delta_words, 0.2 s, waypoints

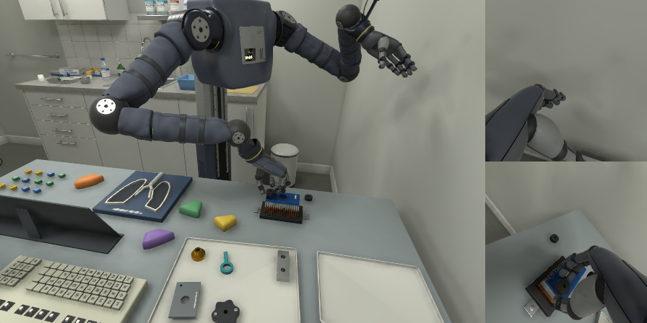R 85 451 673, -1 100 -1, 99 1 13, 30, tips 15 24 124, 24 69 125, 7 69 125, -10 40 66, -21 40 59. L 462 116 831, 13 66 -74, -95 -13 -29, 96, tips 15 12 123, 21 -106 124, 4 -106 125, -13 -107 122, -28 -104 102. Base. Camera 535, 0 46 89, 100 0 0

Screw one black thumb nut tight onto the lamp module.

R up 1 near 1 tipaway 1 ccw 22 close 1t500500500i500500500m500500500r500500500l500499500 L away 1 tipaway 0 B500500500
